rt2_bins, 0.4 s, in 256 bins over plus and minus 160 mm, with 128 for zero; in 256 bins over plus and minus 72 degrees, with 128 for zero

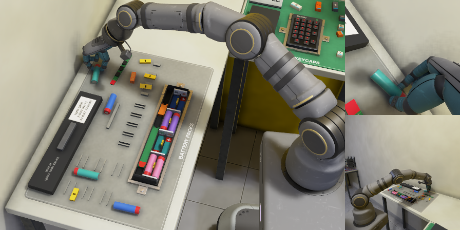R 632 -253 13, 0 0 -100, 100 3 0, 4, tips 13 28 104, 13 52 105, 5 36 58. Base. Camera 339 671 1049, 5 -60 -80, -99 -11 1

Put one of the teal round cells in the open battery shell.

0 125 131 147 128 128 127 255 128 127 128 128 128 128 128 128 125 128 128 128
